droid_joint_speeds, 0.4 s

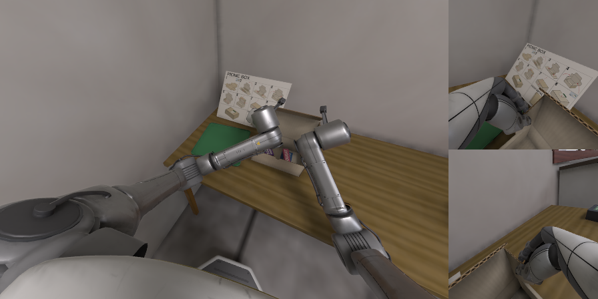R joints 32 17 -22 106 -13 -96 111, 725 -227 998, 64 29 -71, 35 -93 -7, 0, tips 17 44 134, 24 59 135, 6 57 134, -11 53 129. L joints 46 10 -42 92 -7 -92 123, 754 11 996, 55 -43 -72, -55 -83 7, 0, tips 17 -44 134, 25 -60 136, 6 -57 135, -12 -55 130. Torso joints 743. Base. Head 17 47. Camera 132 23 1440, 65 20 -74, 29 -96 0

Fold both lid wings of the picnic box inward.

[-0.53, 0.02, -0.28, 0.10, -0.72, 0.63, 0.54, 1.00, -0.001, 0.002, -0.002, 0.001, 0.006, 0.005, 0.000, 0.000, 0.000, 0.000, -0.004, -0.001, -0.46, 0.09, -0.33, 0.15, -0.78, 0.41, 0.53, 1.00, -0.002, 0.004, 0.002, 0.000, 0.000, 0.000, 0.000, 0.000, 0.000, 0.000, 0.004, -0.002, -0.001, 0.000, 0.000, 0.000, 0.00, 0.00]
